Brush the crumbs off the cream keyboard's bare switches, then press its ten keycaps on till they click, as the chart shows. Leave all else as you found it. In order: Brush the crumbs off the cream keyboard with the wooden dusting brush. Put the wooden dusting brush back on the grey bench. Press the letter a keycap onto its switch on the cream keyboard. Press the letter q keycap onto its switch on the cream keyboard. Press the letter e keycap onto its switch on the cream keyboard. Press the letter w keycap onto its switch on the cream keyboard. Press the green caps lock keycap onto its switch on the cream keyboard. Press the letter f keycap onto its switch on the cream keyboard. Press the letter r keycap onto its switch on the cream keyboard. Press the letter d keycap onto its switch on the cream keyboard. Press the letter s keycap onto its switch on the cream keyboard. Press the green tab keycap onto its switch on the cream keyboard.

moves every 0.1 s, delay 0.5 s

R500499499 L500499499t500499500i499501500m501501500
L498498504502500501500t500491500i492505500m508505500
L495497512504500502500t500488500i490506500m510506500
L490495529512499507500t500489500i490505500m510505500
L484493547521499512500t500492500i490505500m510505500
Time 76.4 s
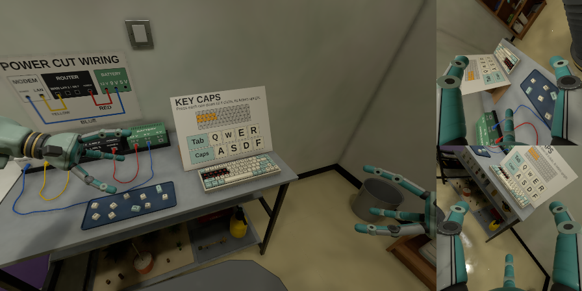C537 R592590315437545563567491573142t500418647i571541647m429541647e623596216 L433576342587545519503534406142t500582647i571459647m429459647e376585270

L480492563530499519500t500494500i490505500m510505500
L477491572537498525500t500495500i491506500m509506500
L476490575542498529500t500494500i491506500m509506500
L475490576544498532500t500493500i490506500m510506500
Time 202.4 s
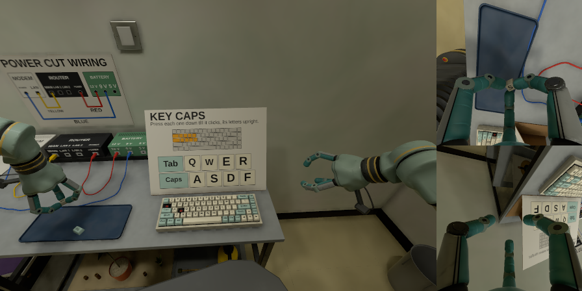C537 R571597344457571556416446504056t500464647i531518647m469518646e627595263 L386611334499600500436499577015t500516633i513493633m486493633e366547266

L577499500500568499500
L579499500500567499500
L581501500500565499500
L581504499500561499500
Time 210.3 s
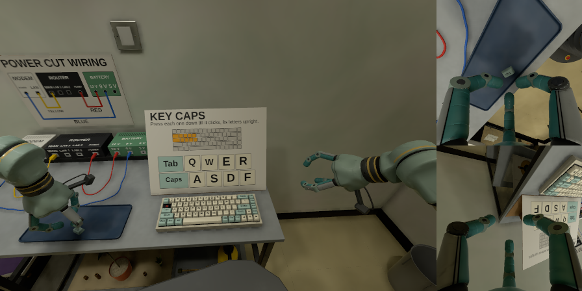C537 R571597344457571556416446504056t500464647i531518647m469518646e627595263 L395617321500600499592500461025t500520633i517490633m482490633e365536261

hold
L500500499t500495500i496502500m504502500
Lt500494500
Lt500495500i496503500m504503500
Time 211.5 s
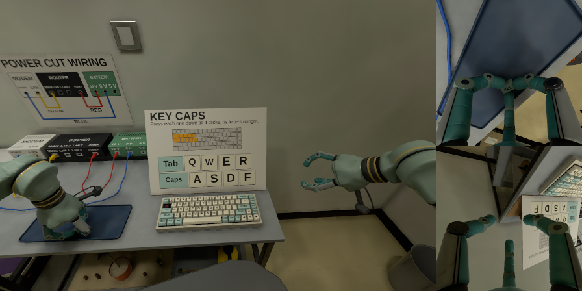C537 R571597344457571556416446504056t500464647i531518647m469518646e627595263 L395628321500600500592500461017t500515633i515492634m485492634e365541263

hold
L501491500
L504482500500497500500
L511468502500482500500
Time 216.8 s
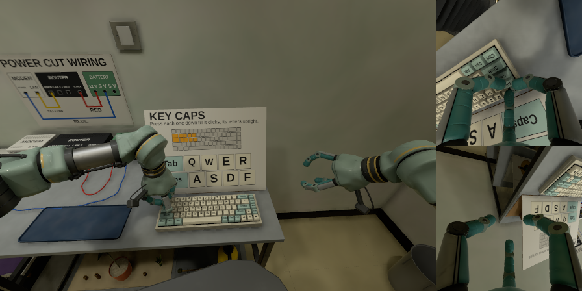C537 R571597344457571556416446504056t500464647i531518647m469518646e627595263 L457619337500600500400500497011t500513633i512493633m488493633e399554298

Lt500498498i497502497m504502497
Lt500497498i496503497m504502497
hold
hold
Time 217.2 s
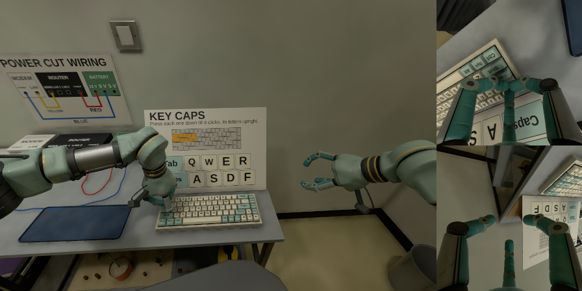C537 R571597344457571556416446504056t500464647i531518647m469518646e627595263 L457621338500600500400500497000t500508633i507495633m492496633e399555298

L499497498m504502498
L500489498t500504501i503499501m497498501
L502475494503500496500t500515504i516491505m485491505
L505461490506500490500t500526506i524487506m476486506
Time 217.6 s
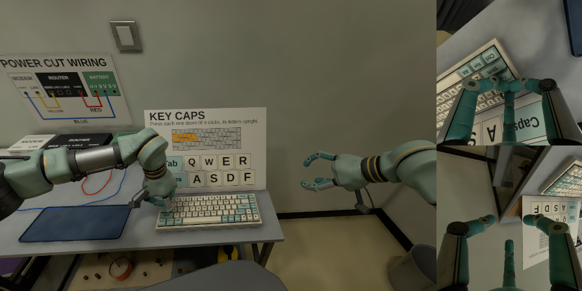C537 R571597344457571556416446504056t500464647i531518647m469518646e627595263 L457621338500600500400500497000t500507633i506496633m493496633e399556298

L510453483512500481500t500520504i522487505m479487505
L513450477516500475500t500515501m487492502
L516452473519500472500t500507500
L517456472518500472500
L515464476515500478500
L512474481510500485500
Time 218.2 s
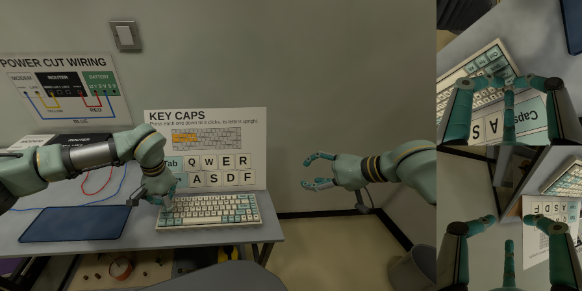C537 R571597344457571556416446504056t500464647i531518647m469518646e627595262 L458614336505600503400505497038t500527638i523487638m476486638e394553295

L507484488
L504492494502501496500
hold
hold
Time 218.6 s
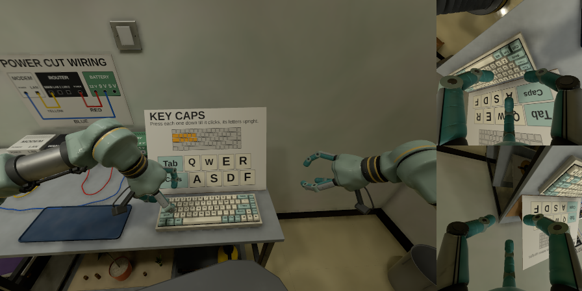C537 R571597344457571556416446504056t500464647i531518647m469518646e627595263 L464600329533592521406533500059t500537639i532481640m468481639e382559285

hold
hold
hold
hold
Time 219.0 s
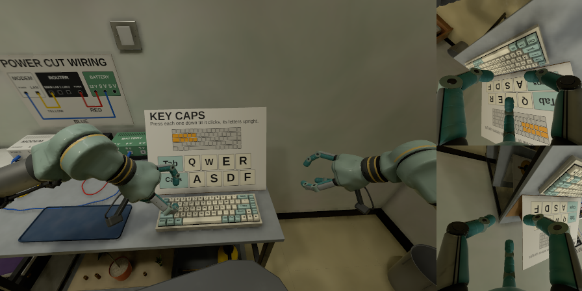C537 R571597344457571556416446504056t500464647i531518647m469518646e627595263 L467595326541587527409542503059t500537639i533481640m467481639e380561283

hold
hold
hold
hold
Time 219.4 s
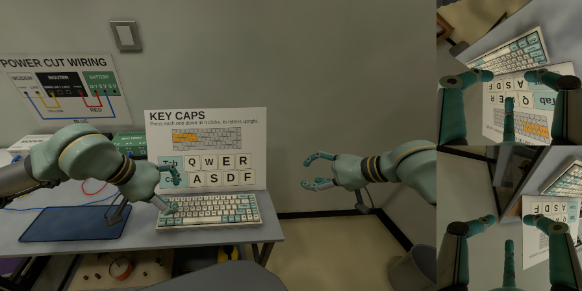C537 R571597344457571556416446504056t500464647i531518647m469518646e627595263 L467595326542587526410543503059t500537639i533481640m467481639e380561283

hold
hold
hold
hold
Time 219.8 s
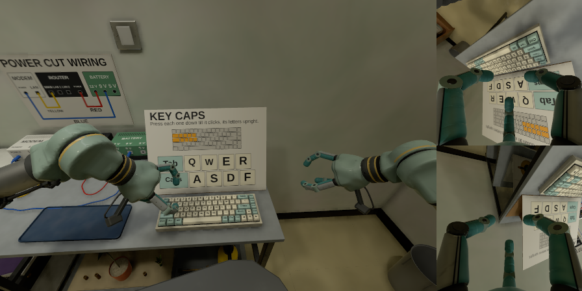C537 R571597344457571556416446504056t500464647i531518647m469518646e627595263 L467595326542587526410543503059t500537639i533481640m467481639e380561283

hold
hold
hold
hold
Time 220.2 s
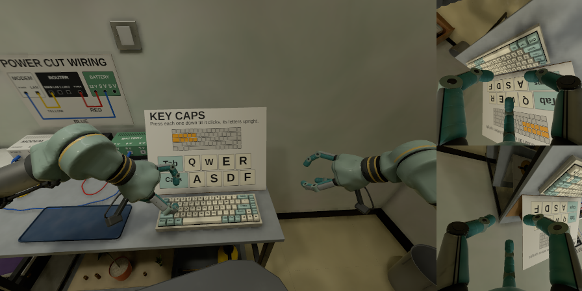C537 R571597344457571556416446504056t500464647i531518647m469518646e627595263 L467595326542587526410543503059t500537639i533481640m467481639e380561283

done
